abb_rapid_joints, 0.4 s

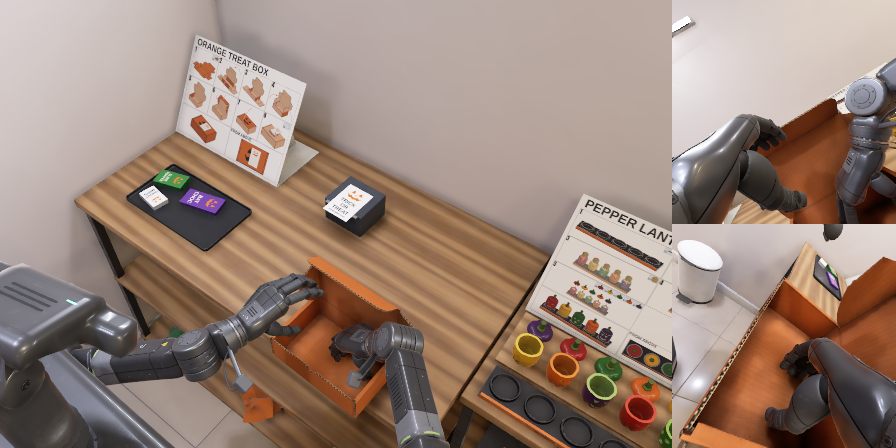R joints 54 21 -69 69 83 -56 -50, 493 -21 817, 1 0 -100, 11 99 0, 55, tips 15 12 124, 21 83 125, 4 81 125, -13 82 122, -27 85 109. L joints 12 29 -46 128 -37 -49 64, 447 59 1007, 74 -24 -63, -62 10 -77, 76, tips 15 -1 125, 21 -92 126, 4 -92 126, -13 -92 121, -28 -94 108. Torso joints 359. Base. Camera -27 -389 1958, 53 42 -74, 61 -79 -1
T_ROB_R: MoveAbsJ [53.6,20.6,-68.8,68.5,83.4,-56.2,-50.3], vmax, fine, tool0;
T_ROB_R: g_MoveTo 55.2;
T_ROB_R: Set_thumb [14.8,11.7,124.1];
T_ROB_R: Set_index [21.1,82.5,125.2];
T_ROB_R: Set_middle [3.8,81.2,125.1];
T_ROB_R: Set_ring [-12.6,82.3,121.6];
T_ROB_R: Set_little [-27.1,84.5,109.2];
T_ROB_L: MoveAbsJ [11.8,29.5,-46.3,127.6,-36.8,-48.8,64.4], vmax, fine, tool0;
T_ROB_L: g_MoveTo 75.9;
T_ROB_L: Set_thumb [15.3,-1.4,124.6];
T_ROB_L: Set_index [21.0,-92.5,125.9];
T_ROB_L: Set_middle [3.7,-92.1,125.7];
T_ROB_L: Set_ring [-12.7,-92.2,121.5];
T_ROB_L: Set_little [-27.8,-93.8,107.6];
Set_torso [359.0];
Set_base [0.0,0.0,0.0];

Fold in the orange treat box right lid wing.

T_ROB_R: MoveAbsJ [53.3,20.2,-70.0,67.2,82.2,-56.7,-50.1], vmax, fine, tool0;
T_ROB_R: g_MoveTo 52.1;
T_ROB_R: Set_thumb [15.0,12.0,124.3];
T_ROB_R: Set_index [21.1,76.1,125.2];
T_ROB_R: Set_middle [4.4,80.7,126.1];
T_ROB_R: Set_little [-27.1,84.0,109.2];
T_ROB_L: MoveAbsJ [21.3,29.4,-49.1,125.8,-14.5,-63.8,54.4], vmax, fine, tool0;
T_ROB_L: Set_thumb [15.4,-1.5,124.7];
T_ROB_L: Set_index [21.0,-92.8,125.6];
T_ROB_L: Set_middle [3.7,-92.7,125.4];
T_ROB_L: Set_ring [-12.6,-92.7,121.4];
T_ROB_L: Set_little [-27.6,-93.8,107.4];
Set_base [-0.1,0.0,0.0];
